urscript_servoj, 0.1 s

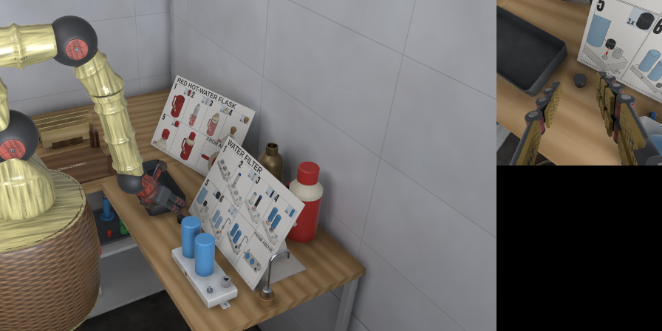R joints -3 -16 96 90 134 34 11, 450 137 106, 50 43 -75, 66 -76 0, 50. Torso joints 393. Camera 85 -1185 1156, 36 76 -55, 92 -39 5
servoj([-0.0573, -0.2764, 1.6815, 1.5636, 2.3369, 0.5950, 0.1860])
rq_move(159)
set_torso([0.393])

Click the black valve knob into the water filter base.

servoj([-0.0726, -0.2264, 1.6858, 1.5202, 2.3658, 0.6005, 0.1693])
